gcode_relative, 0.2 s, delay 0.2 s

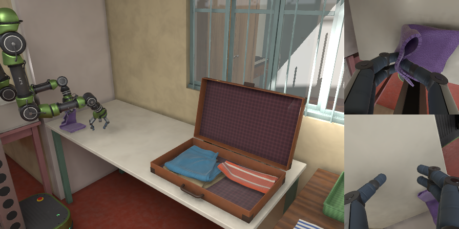R 479 -285 872, 0 30 -95, -87 47 15, 55, tips 0 -37 145, 12 36 147, -12 36 146. L 467 70 892, 0 26 -97, 0 -97 -26, 0, tips 0 6 141, 12 -9 144, -12 -9 144. Base. Camera -509 -1820 1699, 69 61 -39, 66 -75 -2

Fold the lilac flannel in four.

T1 G91 G1 X0.0 Y0.0 Z0.0 A0.0 B0.0 C0.0 S56.2
T2 G91 G1 X-0.2 Y14.4 Z0.2 A-1.7 B-0.3 C0.0 S0.0
